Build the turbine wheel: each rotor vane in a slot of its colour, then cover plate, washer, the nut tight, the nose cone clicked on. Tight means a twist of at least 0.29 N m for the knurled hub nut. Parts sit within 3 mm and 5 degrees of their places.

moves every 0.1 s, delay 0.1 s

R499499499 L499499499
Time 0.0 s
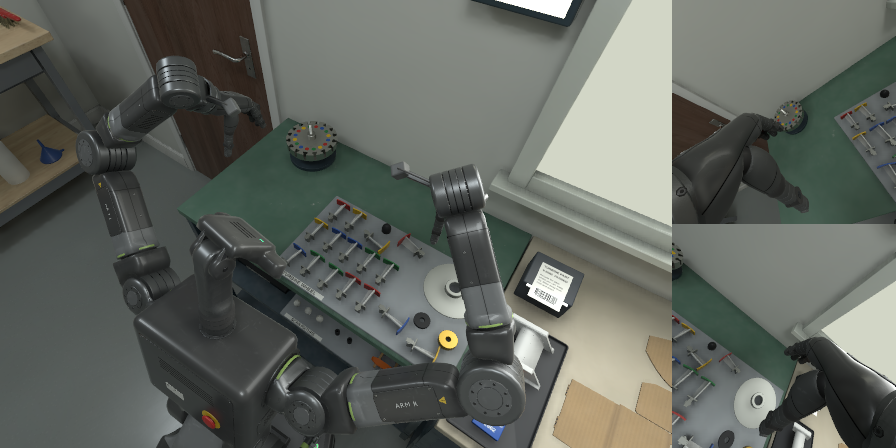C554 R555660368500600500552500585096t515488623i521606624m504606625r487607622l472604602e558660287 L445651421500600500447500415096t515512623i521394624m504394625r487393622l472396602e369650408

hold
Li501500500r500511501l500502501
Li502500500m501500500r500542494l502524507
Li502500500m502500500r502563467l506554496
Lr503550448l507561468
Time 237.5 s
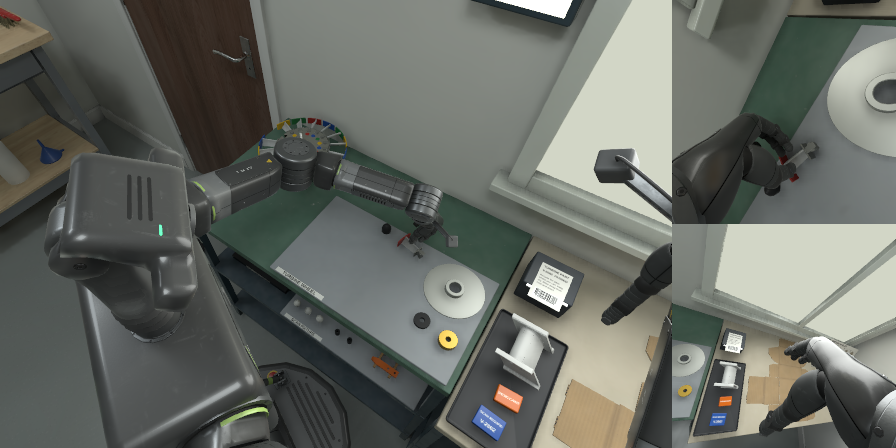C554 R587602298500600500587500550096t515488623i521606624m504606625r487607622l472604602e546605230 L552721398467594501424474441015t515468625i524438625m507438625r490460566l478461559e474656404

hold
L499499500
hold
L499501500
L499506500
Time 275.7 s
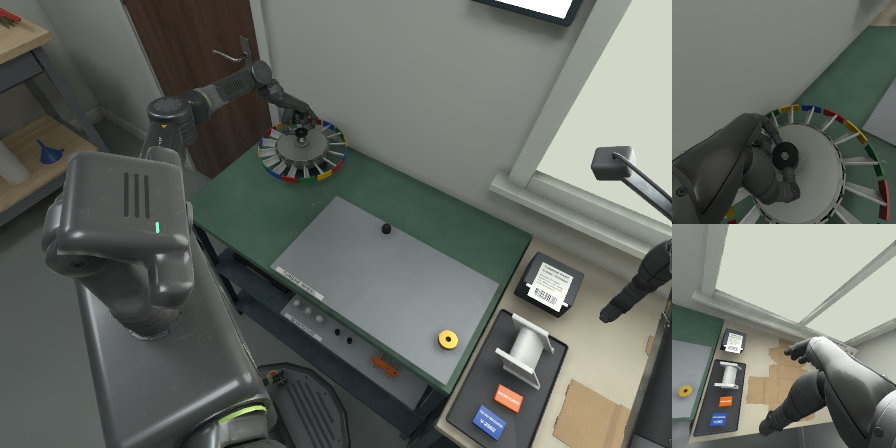C554 R587601298500600500587500550096t515488623i521606624m504606625r487607622l472604602e546605230 L469705486507595468412491454023t518479607i517428608m506454563r490457556l478458551e403646428

L499504498
L499504498
L499504499
L500504499
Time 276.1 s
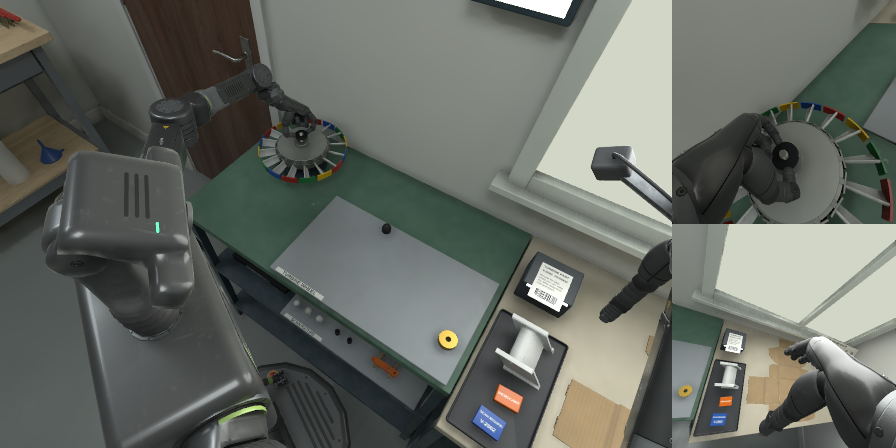C554 R587601298500600500587500550096t515488623i521606624m504606625r487607622l472604602e546605230 L469707486507595468412491454023t518479607i517428608m506454563r490457556l478458551e404647428

L500504499
L500504499
L499504499
L499503499
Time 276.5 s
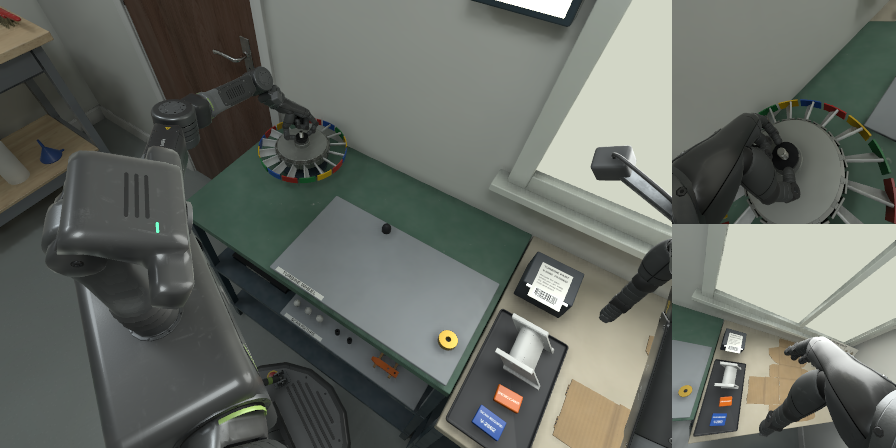C554 R587601298500600500587500550096t515488623i521606624m504606625r487607622l472604602e546605230 L469710486507595468412491454023t518479607i517428608m506454563r490457556l478458551e405648428

L500501499
Lt499493497i500506499
hold
hold
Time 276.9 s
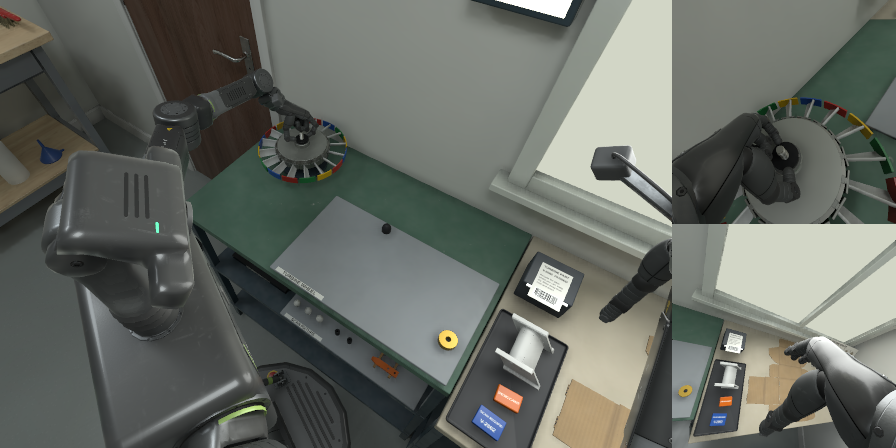C554 R587601298500600500587500550096t515488623i521606624m504606625r487607622l472604602e546605230 L469711487507595468412491454023t517479607i517428608m506454563r490457556l478458551e405648428

L500499498t500496499i500504499
L499499499500501500500t500499500i500501500
Lt501501500i500499500
L500498499500499500500t500502500i500498500
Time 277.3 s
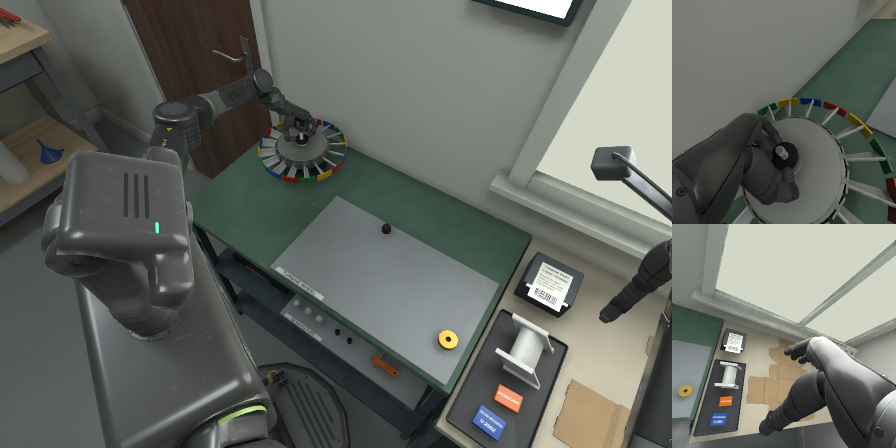C554 R587601298500600500587500550096t515488623i521606624m504606625r487607622l472604602e546605230 L469711486507595468411491455023t517479606i516427608m506454563r490457556l478458551e405649428

L500495498t500503500i500498500
L500490498t500503500i500497500
L500483499t499503501i499496500m500501504r500502504l500501503
L500478499m500502507
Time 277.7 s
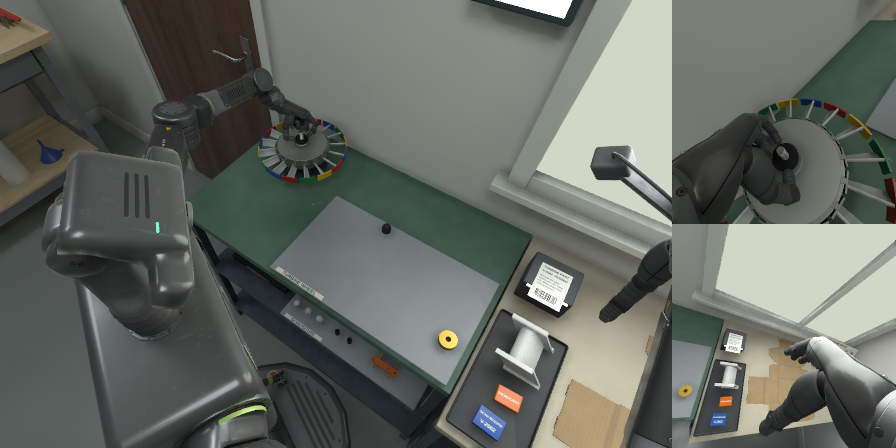C554 R587601299500600500587500550096t515488623i521606624m504606625r487607622l472604602e546605230 L469710486507595468412491454027t517482607i516425608m506454563r490457556l478458551e405648428

L499476499i500499499m500502507r500502507l501502506
L499477498t500501500m500500506r500500504l500501504
L500482498m500500504r500500504l500500503
L499487499m500500503l500500502
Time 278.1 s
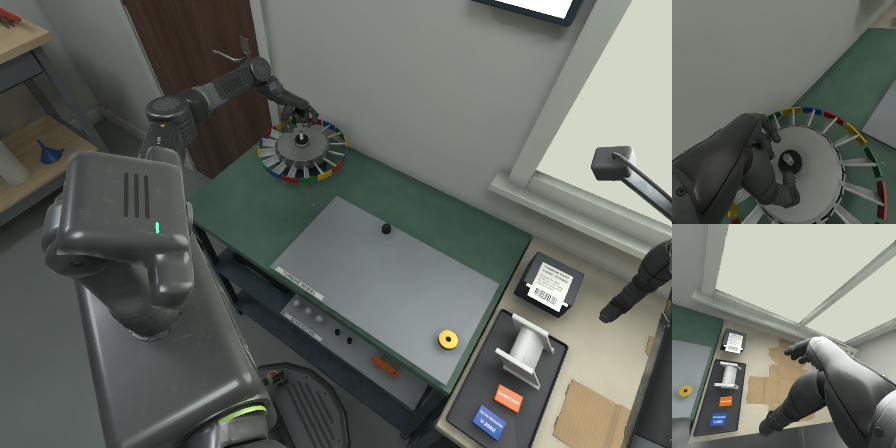C554 R587601298500600500587500550096t515488623i521606624m504606625r487607622l472604602e546605230 L469701486507595468412491454029t516484607i516422607m506457571r490459562l478460556e403645428

L500492499m500500502r500500502
hold
Lr500501501l501500501
Lr500501501
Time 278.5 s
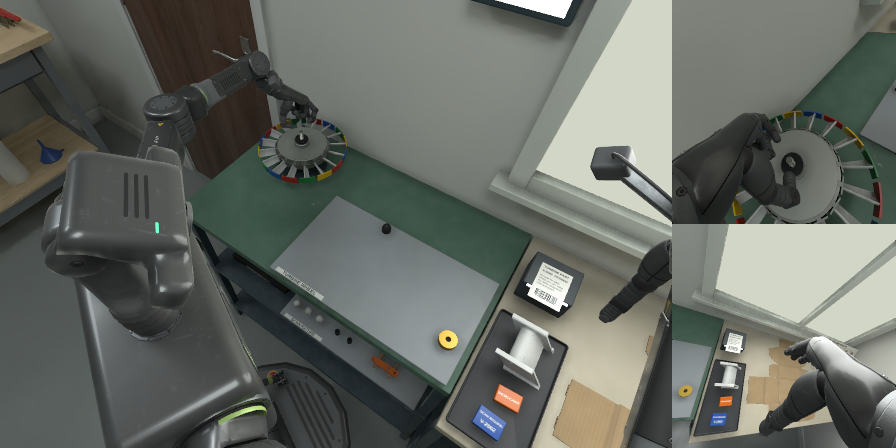C554 R587601298500600500587500550096t515488623i521606624m504606625r487607622l472604602e546605230 L469698487507595468412491454030t516484607i516422607m506456574r490459565l478461558e402644428

Li500499501
Lt501501503i500497506m500500504
Lt502508512i501488514m499496522
Lt501518516i502479516m498473543
Lt498524511i504478509m500448544
Lt498519504i506489503m501445526
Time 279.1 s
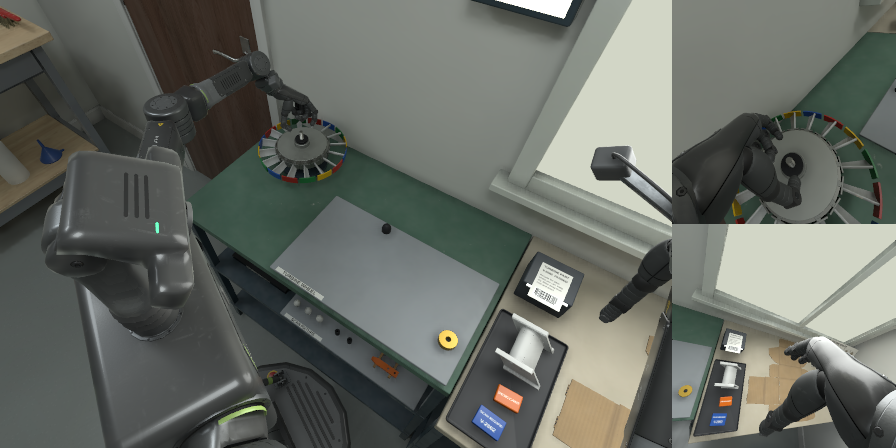C554 R587601298500600500587500550096t515488623i521606624m504606625r487607622l472604602e546605230 L469698486507595468412491454048t518493619i517408622m505451599r490460566l479460559e402644428

Lt500509500i506496500m502466506
Lt499504500i504498500m501484500
hold
Lt499496501i500501500m500502500
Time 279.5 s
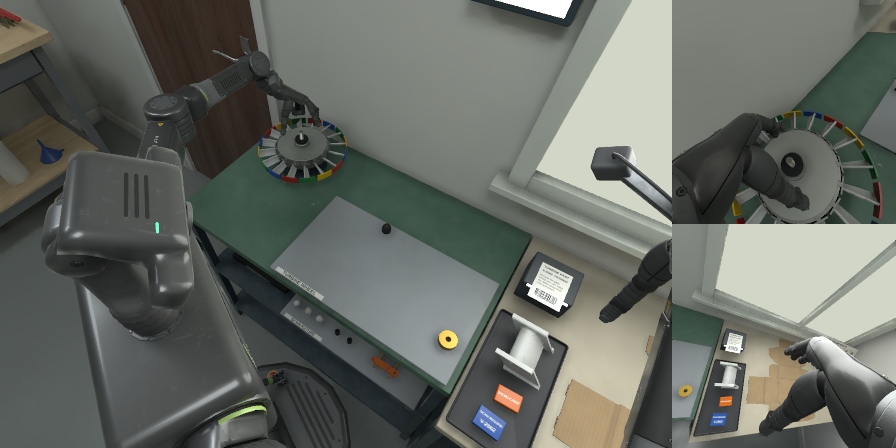C554 R587601298500600500587500550096t515488623i521606624m504606625r487607622l472604602e546605230 L469698486507595468412491454096t516511623i524395625m506397625r490460566l479460559e402644428

L500495497t500488501i500507501m500510500
L502491494501501500500t500486501i500512501m500512500
L507490486t500489500i500513500m500512500
L513493476501502500500i500511500m500512500
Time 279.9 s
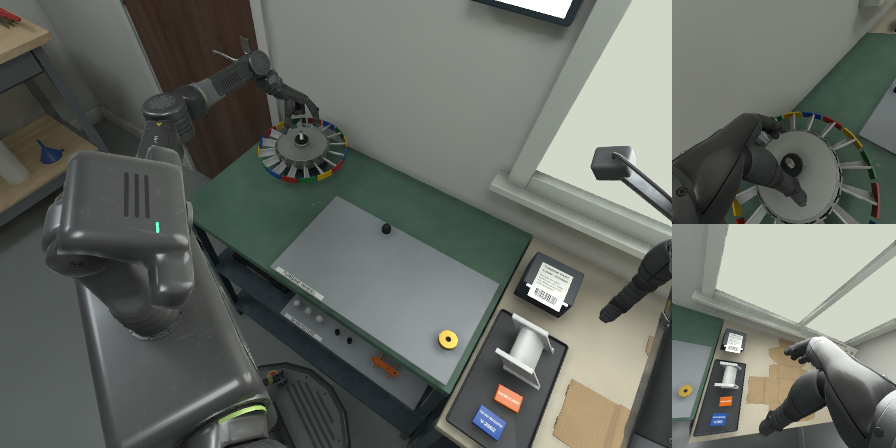C554 R587601298500600500587500550096t515488623i521606624m504606625r487607622l472604602e546605230 L470696486507595469412491454085t515503624i524402626m506404625r490460566l479460559e401643428

L520496464502504501500i500510500m500506500
L527497454503505501500t500498498i500505500m500505500e486493497
L531498447503505500500t500496500i500504500m500503500
L533498443503505500500t500494500
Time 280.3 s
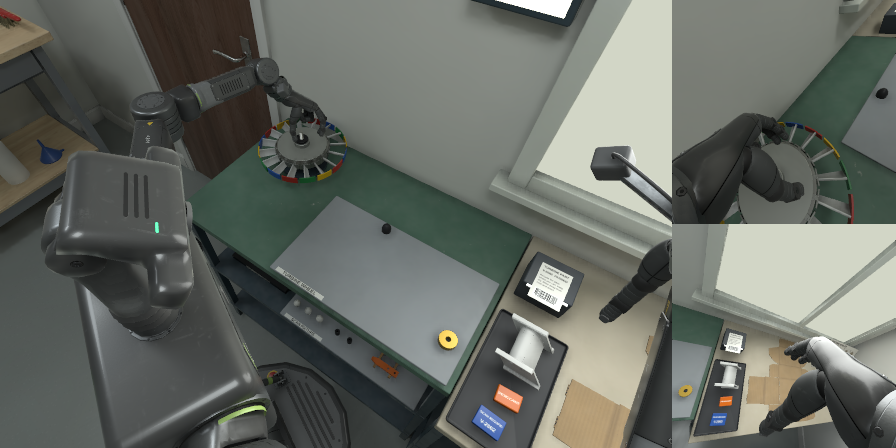C554 R587601298500600500587500550096t515488623i521606624m504606625r487607622l472604602e546605230 L478695472504596471409492458066t515496624i524416625m506414625r490460566l479460559e396641426

L534499441503506500500t500498500m500501500
L534499441503506500500t500494500i500503500m500503500r500500499
L534499442503506500500t500498500i500501500m500501500r500500501
L534498442503505500500i500499500
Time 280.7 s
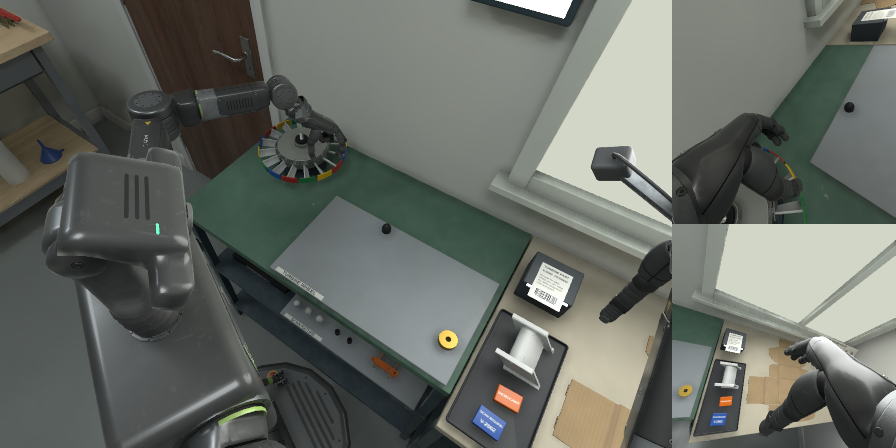C554 R587601298500600500587500550096t515488623i521606624m504606625r487607622l472604602e546605230 L493695448502597476406493465058t515491624i524418625m506417625r490460565l479460559e396641426

L534498442503505500500i500499500r500500501e525501505
L534498442504506500500i500499500
L534498443504506500500
L533499442503506500500
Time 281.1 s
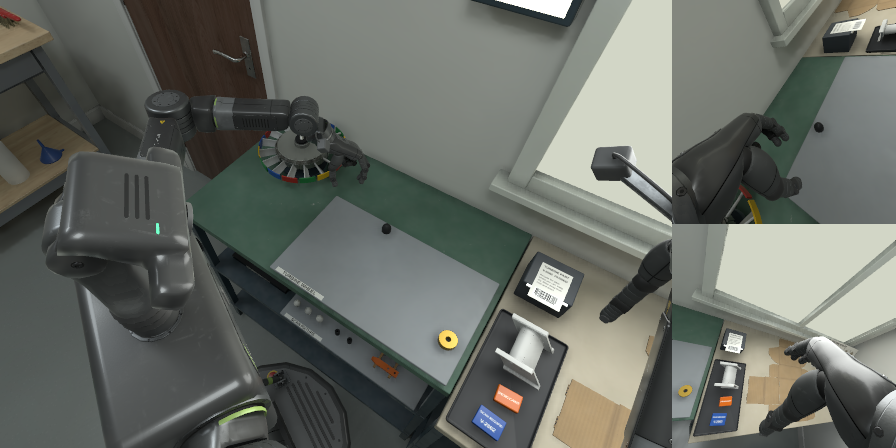C554 R587601298500600500587500550096t515488623i521606624m504606625r487607622l472604602e546605230 L507695425500598481404495473057t515489624i524417625m506418625r490460566l479460559e406642428

L533498442503505499500
L533498442503505499500e547503498
L533499442503506499500
L533499443504506500500
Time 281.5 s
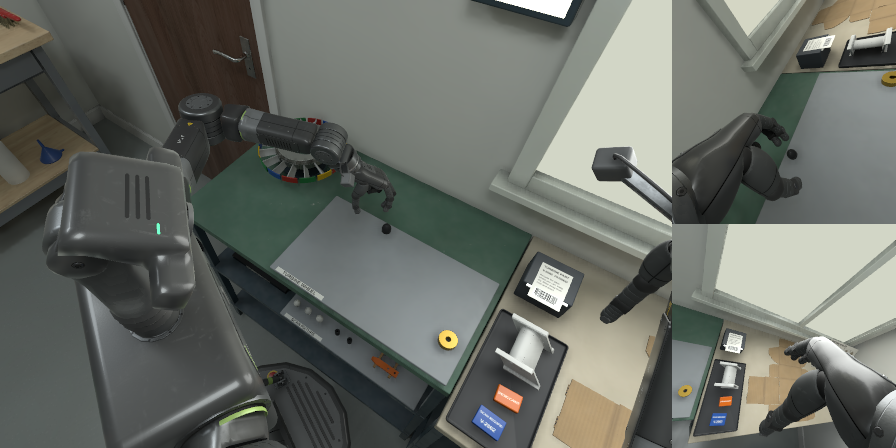C554 R587602298500600500587500550096t515488623i521606624m504606625r487607622l472604602e546605230 L522695400499599485402496480057t515489624i524417625m506418625r490460566l479460559e424645429

L533499442504506499500
L533498442503505499500e556503481
L533500443503505499500e556501476
L533501443504505499500e555501471
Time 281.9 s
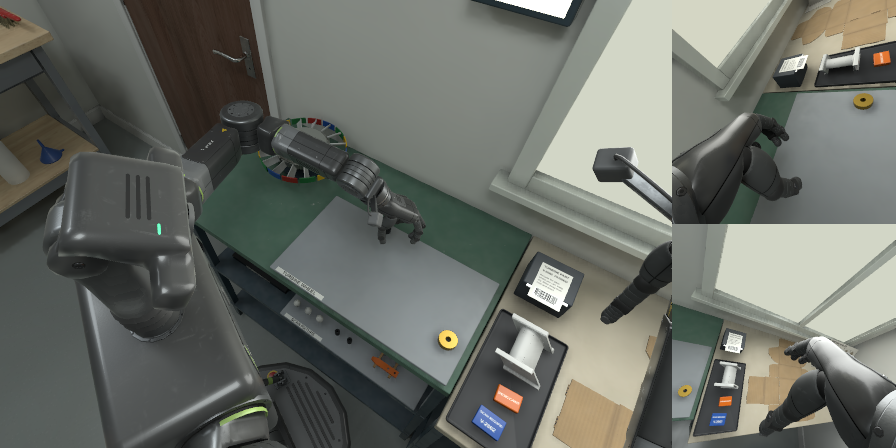C554 R587602298500600500587500550096t515488623i521606624m504606625r487607622l472604602e546605230 L537695376498600490401497489057t515489624i524417625m506418625r490460566l479460559e448647423

L532509443504506499500e552506466
L532519443503506499500e549512461
L531531445503505499500e544518457
L530538448503505498500e537522455
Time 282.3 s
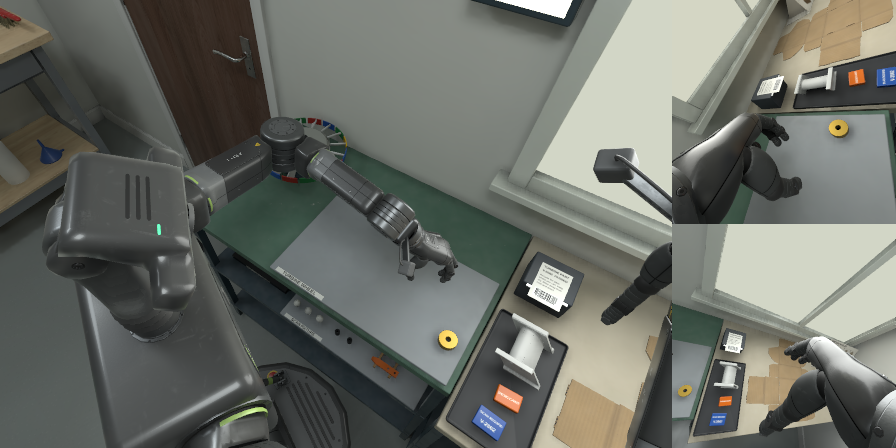C554 R587602298500600500587500550096t515488623i521606624m504606625r487607622l472604602e546605230 L552699352498600496400498497057t515489624i524417625m506418625r490460566l479460559e471649409

L525541455502505498500e529523457
L519540465502504498500e520523463
L512533478e512519473
L505524489
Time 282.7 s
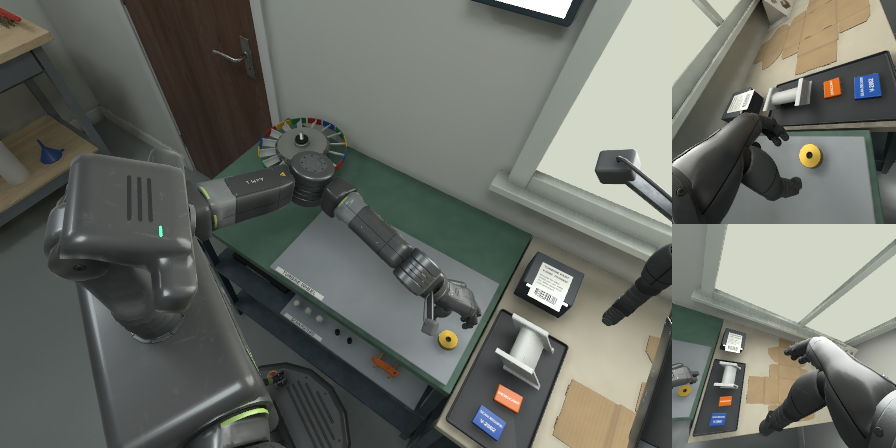C554 R587602298500600500587500550096t515488623i521606624m504606625r487607622l472604602e546605230 L563716333499600500400499504057t515489624i524417625m506418625r490460566l479460559e484658391

L501513497500500499500
L499506500
hold
hold
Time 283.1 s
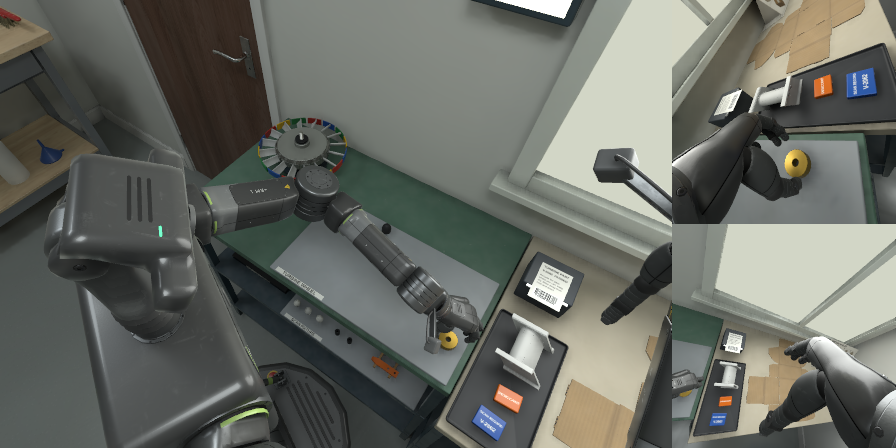C554 R587602298500600500587500550096t515488623i521606624m504606625r487607622l472604602e546605230 L565723330500600500400500504057t515489624i524417625m506418625r490460566l479460559e485662387

hold
hold
L498499501
L498499502
L498499502
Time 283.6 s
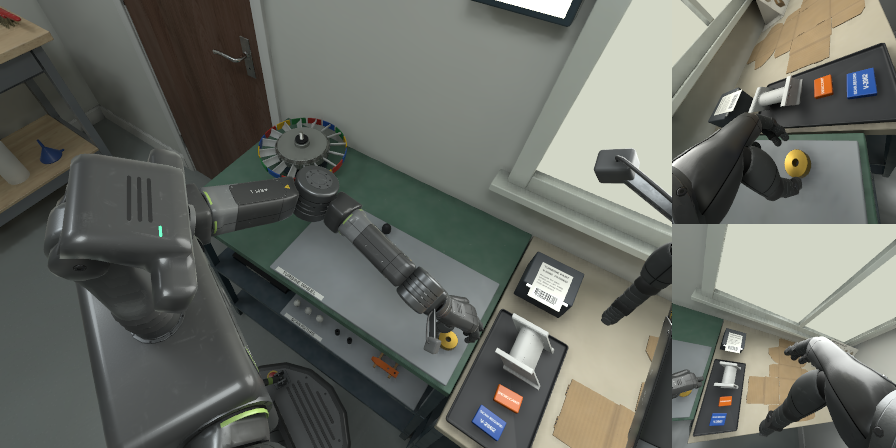C554 R587602298500600500587500550096t515488623i521606624m504606625r487607622l472604602e546605230 L565723330500600500400500504057t515489624i524417625m506418625r490460566l479460559e485662387

hold
hold
L499505501
L499511501
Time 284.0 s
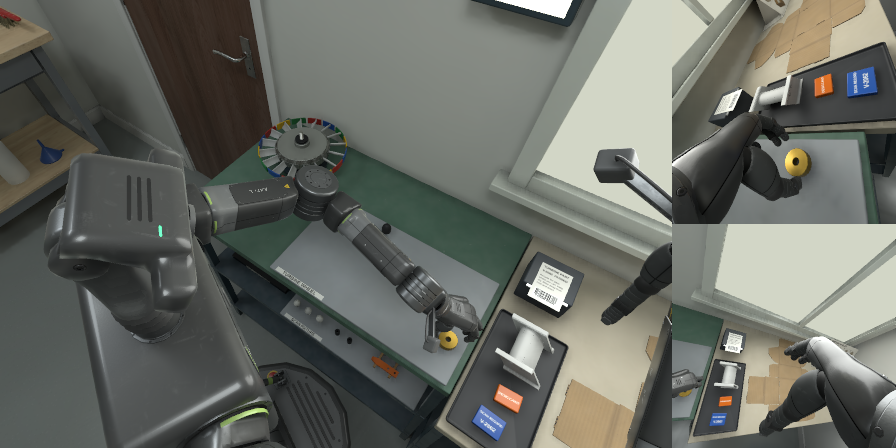C554 R587602298500600500587500550096t515488623i521606624m504606625r487607622l472604602e546605230 L565723330500600500400500504057t515489624i524417625m506418625r490460566l479460559e485662387

L498514500
L498514500
L499511500
L499507500t500497500i500503500m500503500
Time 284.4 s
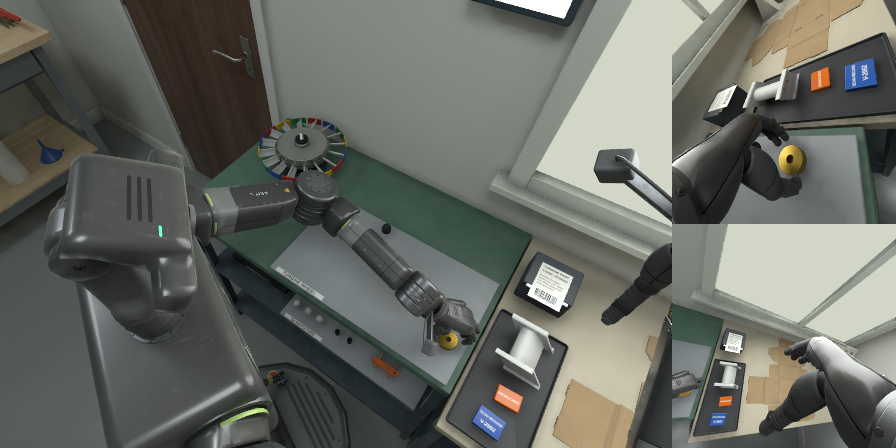C554 R587602298500600500587500550096t515488623i521606624m504606625r487607622l472604602e546605230 L565729331500600500400500504057t515489624i524417625m506418625r490460566l479460559e484665386

L499503500500501500500t500491500i500508500m500508500
Lt500488500i500512500m500512500
Lt500497500i500501500m500501500
Lt500493499i500502499m500502499r500500498l500500499
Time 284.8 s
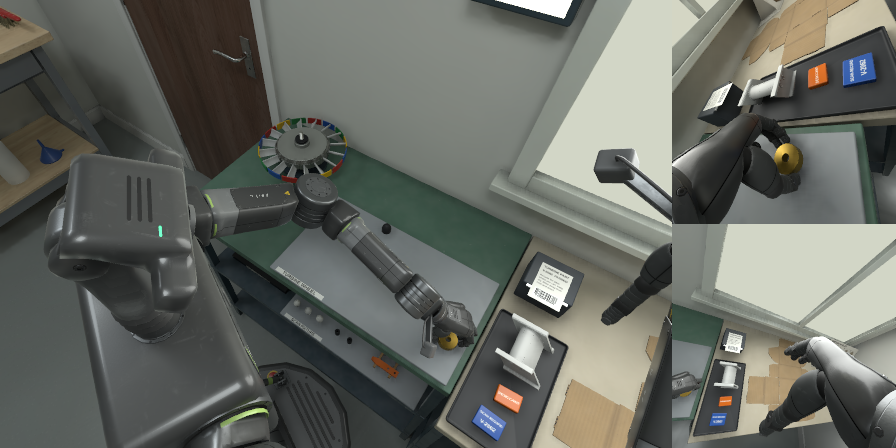C554 R587602298500600500587500550096t515488623i521606624m504606625r487607622l472604602e546605230 L565731330500600500400500505042t515482624i524425626m506425625r490460566l479460559e484666385

Lt501485497i499505499m500505498r500500497l500500497
Lt501481496i499508499m500508498
Lm500508498r500500497l501500498
Lt501481496i499511498m500511497r500500497l501499498
Ll501499498
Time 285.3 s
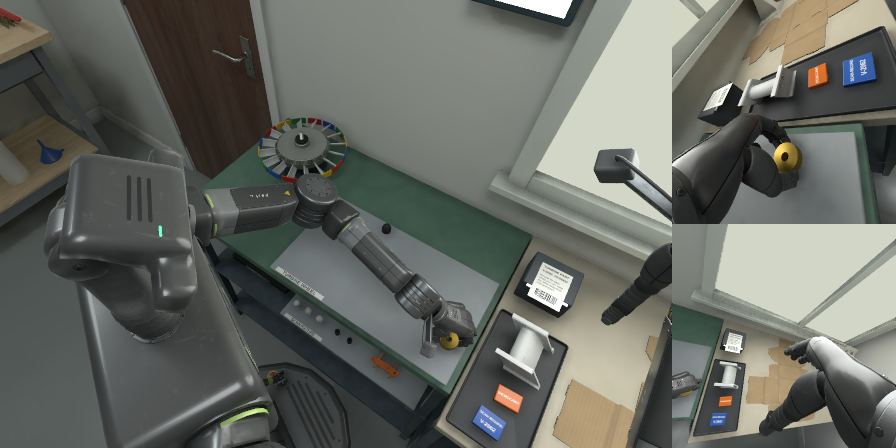C554 R587602298500600500587500550096t515488623i521606624m504606625r487607622l472604602e546605230 L565731330500600500400500505039t515479624i524426625m506425625r490460563l479460556e484666386

Lm500511497r500500497l500500498
Li499510498l500500498
Lr500500497l500500498
L498497501
L498491501r499499498l500499498
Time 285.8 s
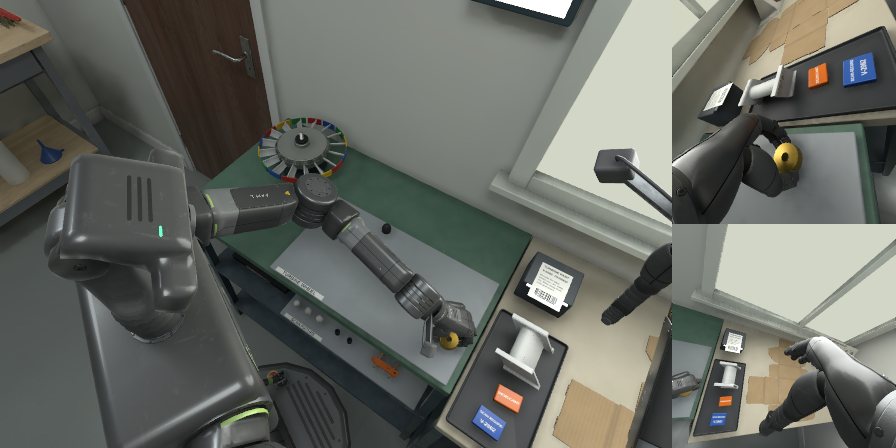C554 R587602298500600500587500550096t515488623i521606624m504606625r487607622l472604602e546605230 L565731330500600500400500505038t515479624i524426625m506426625r491460559l479460553e484666386

L499482501500499500500
L498470502500498499500e502484507
L495459505500497500500r500499499e501478511
L489451517500491500500e497475519
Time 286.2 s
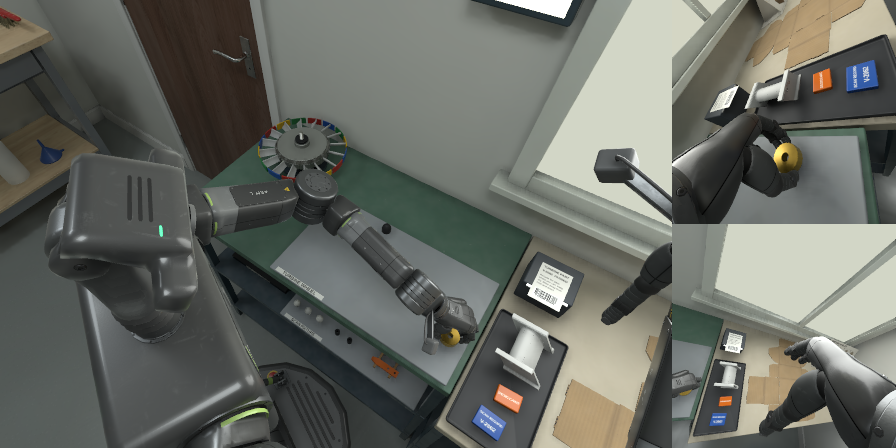C554 R587602298500600500587500550096t515488623i521606624m504606625r487607622l472604602e546605230 L565725331500600500400500504038t515479624i524427625m506426625r490459557l479459551e484663387

L482449529500484500500e491475525
L474451543500477500500r500498499e484477531
L468455551500473500500e480479532
L465466557500470501500e477484531
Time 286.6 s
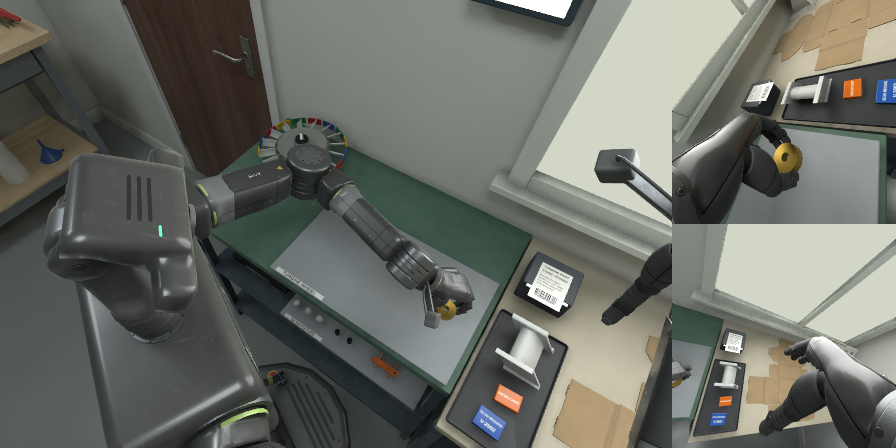C554 R587602298500600500587500550096t515488623i521606624m504606625r487607622l472604602e546604230 L558704342501600500402501482038t515479624i524427625m506426625r490458556l479459551e480653398

L465477557500469501500e475489528
L465488558500468501500e474495525
L465496557500468501500e473498523
L465500557500469501500
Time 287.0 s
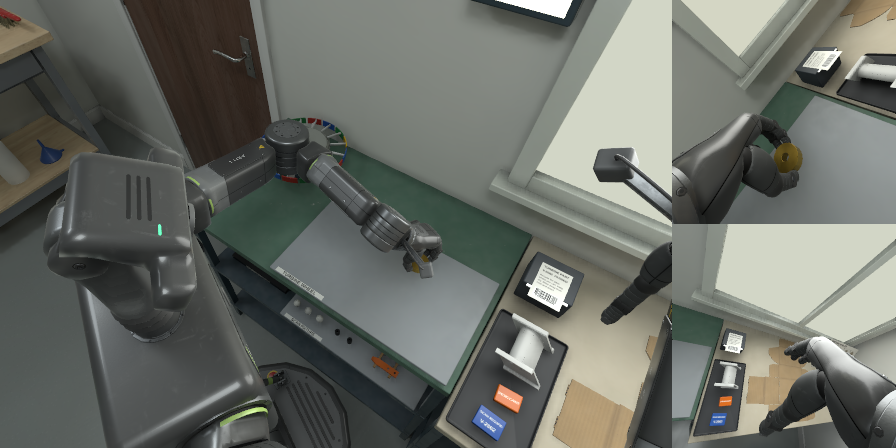C554 R587602298500600500587500550096t515488623i521606624m504606625r487607622l472604602e546605230 L544694366501600500419501442038t515479624i524427625m506426625r490457556l479459551e469648410

L465499558500468501500
L464500558500468501500
L464500558501468501500e471499516
L465500558501469501500e471489516
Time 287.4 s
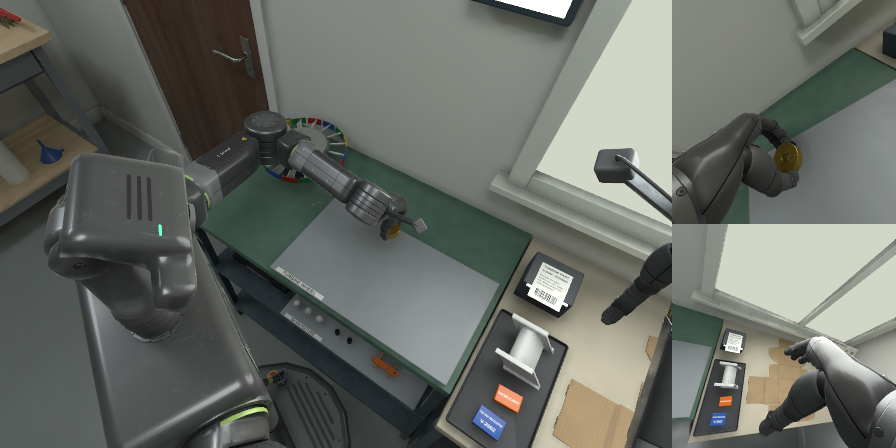C554 R587602298500600500587500550096t515488623i521606624m504606625r487607622l472604602e546605230 L529694389500600499453500412038t515479624i524427625m506426625r490457556l479459551e456649419

L465499558501469500500e471481515
L465499557500468500500e472481513
L465498556500468500500e473480511
L465498557500469501500e476487508
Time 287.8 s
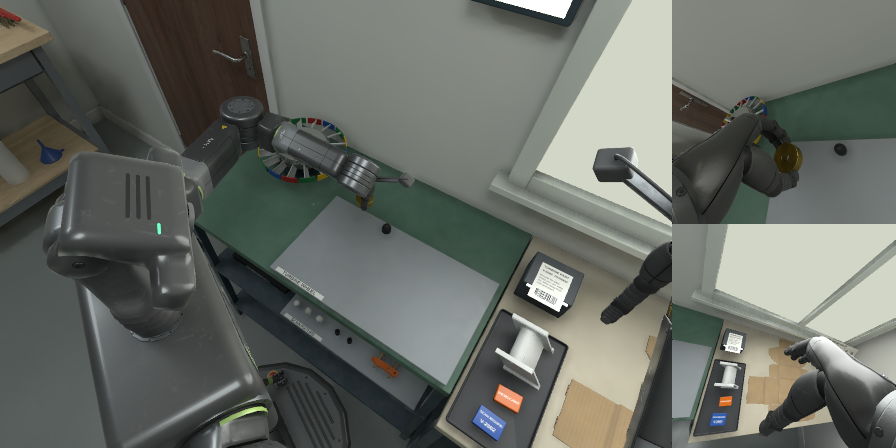C554 R587602298500600500587500550096t515488623i521606624m504606625r487607622l472604602e546605230 L514694413500600500497500400038t515479624i524427625m506426625r490457556l479459551e444643425

L465498557500469501500t503481495e475494507
L465499557500469501500e478500505
L466499556501469500500e481500504
L466498556501469500500
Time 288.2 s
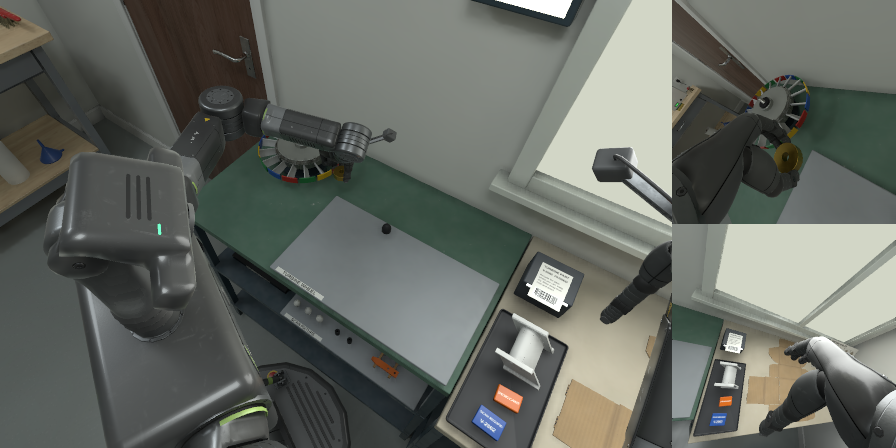C554 R587602298500600500587500550096t515488623i521606624m504606625r487607622l472604602e546605230 L500694438500600499542499409038t516479624i524426625m506426625r490457556l479459551e433640428

L466498555501470500500
L466497555501469500500
L466498555500469500500t500481496
L467499553500470500500e510499498
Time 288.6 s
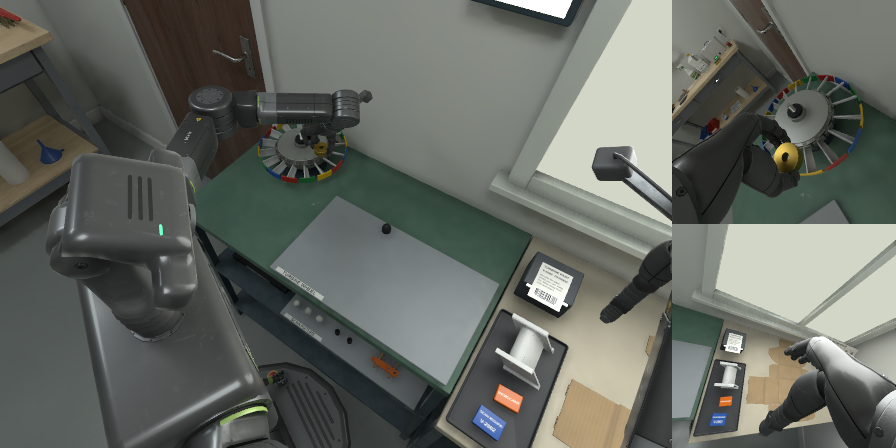C554 R587601298500600500587500550096t515488623i521606624m504606625r487607622l472604602e546605230 L485694462500600500578500437038t517479624i524426625m506426625r490457556l479459551e428640429

L469499550501473501500e517498496
L476499539501479501500e521499495
L484500526501485500500
L492503514501491500500
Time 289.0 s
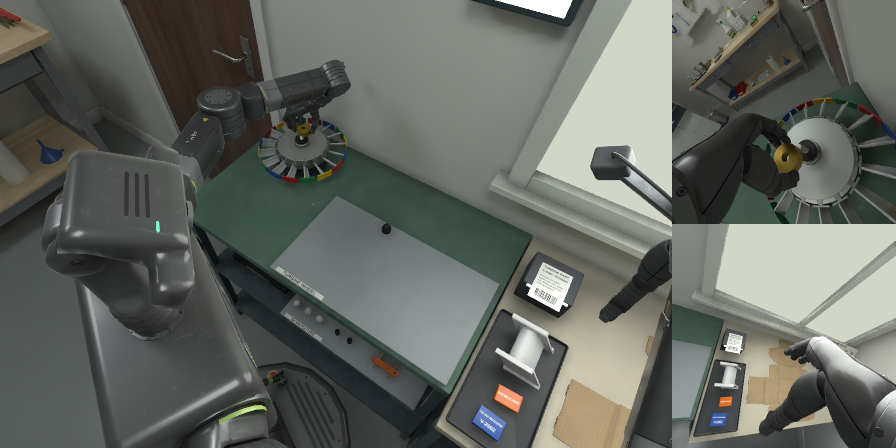C554 R587602299500600500587500550096t515488623i521606624m504606625r487607622l472604602e546605230 L472695483500600499596500472038t516480624i524427625m506426625r490457556l479459551e434640428

L497506505
L499504500
hold
L500498498501500500500
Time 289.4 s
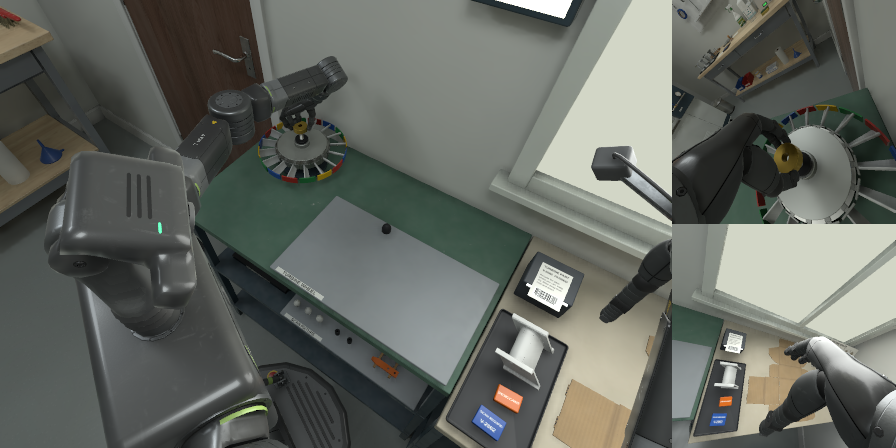C554 R587602298500600500587500550096t515488623i521606624m504606625r487607622l472604602e546605230 L470697487500600499598500480038t516480624i524427625m506426625r490457556l479459551e439642427

hold
hold
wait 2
L500497498
L501497497
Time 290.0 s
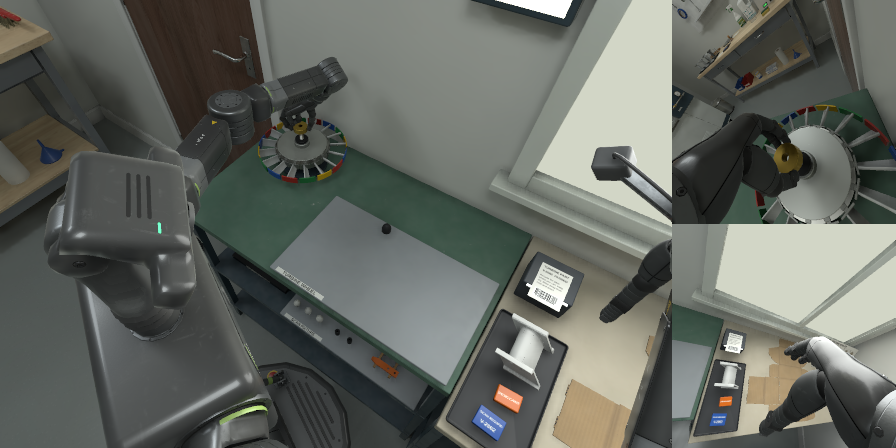C554 R587601298500600500587500550096t515488623i521606624m504606625r487607622l472604602e546605230 L470697487500600500598500480038t516480624i524427625m506426625r490457556l479459551e438642427

hold
hold
hold
L499499498
L499500498
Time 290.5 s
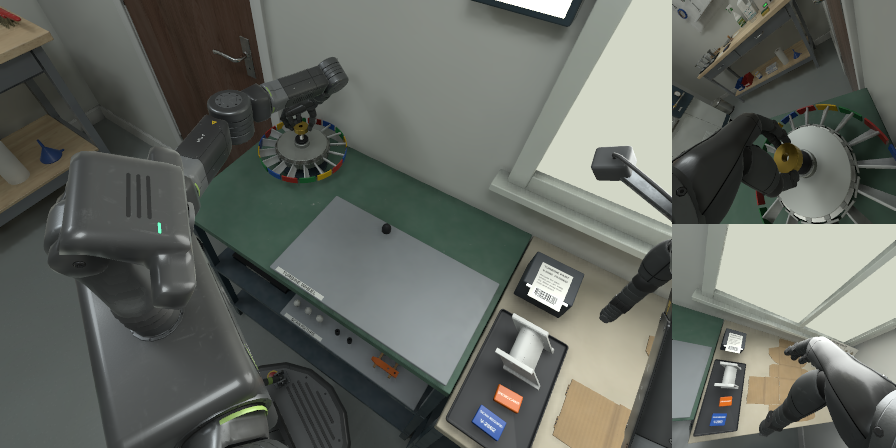C554 R587602298500600500587500550096t515488623i521606624m504606625r487607622l472604602e546605230 L470697486500600500598500480038t516480624i524427625m506426625r490457556l479459551e438642427

L499501499
L499501499
L499501499
L499500499
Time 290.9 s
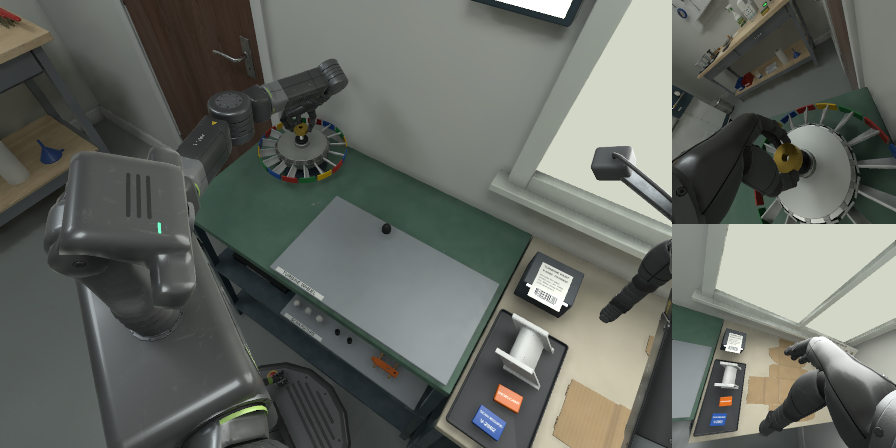C554 R587602298500600500587500550096t515488623i521606624m504606625r487607622l472604602e546605230 L470698486500600500598500480038t516480624i524427625m506426625r490457556l479459551e438642427

L499500498
L500500498
L500501498
L500502498
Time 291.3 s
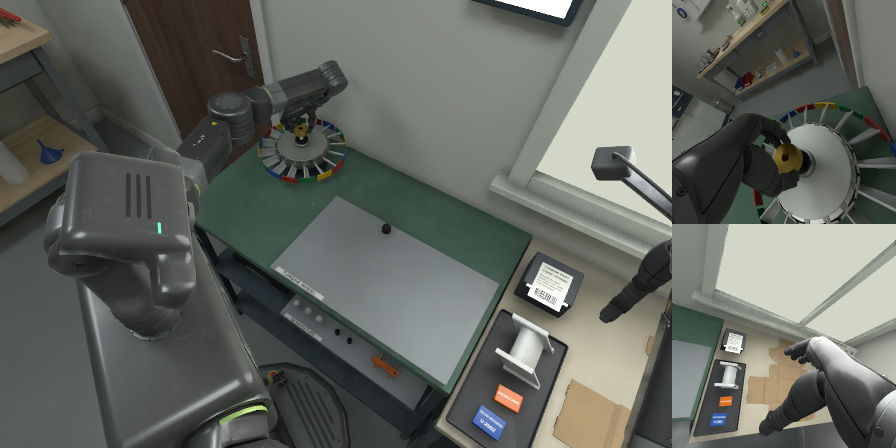C554 R587601298500600500587500550096t515488623i521606624m504606625r487607622l472604602e546605230 L470699486500600500598500480038t516480624i524427625m506426625r490457556l479459551e438643427

L500503499
L500504499
L499504498
L499503498
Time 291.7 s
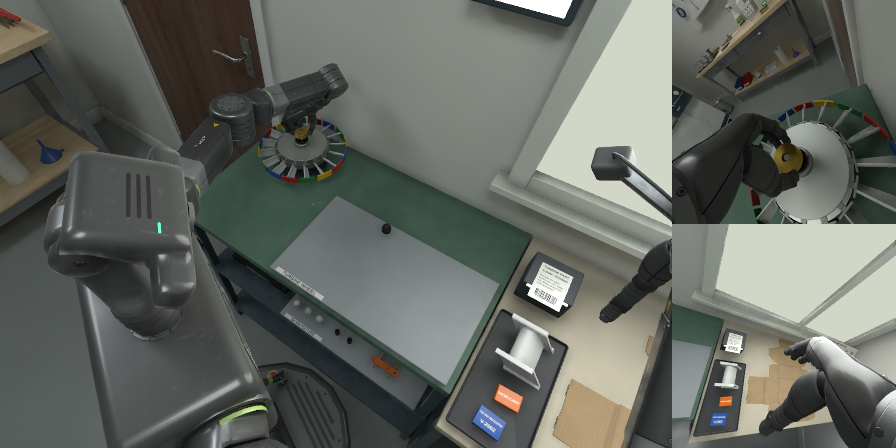C554 R587602298500600500587500550096t515488623i521606624m504606625r487607622l472604602e546605230 L470702486500600500598500480038t516480624i524427625m506426625r490457556l479459551e439644426

L499503499
L500503499
hold
hold
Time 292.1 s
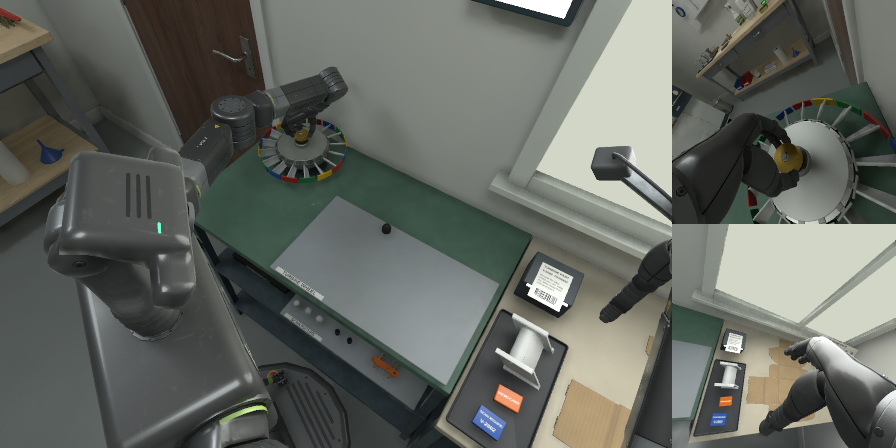C554 R587601298500600500587500550096t515488623i521606624m504606625r487607622l472604602e546605230 L470704486500600500598500480038t516479624i524427625m506426625r490457556l479459551e439645426

L499498498500501500500
L499498498500506500500t501483497i499508499m499509498
L500497498500514500500t501484497m499508498
L500497499500529500500t500485497i499507499
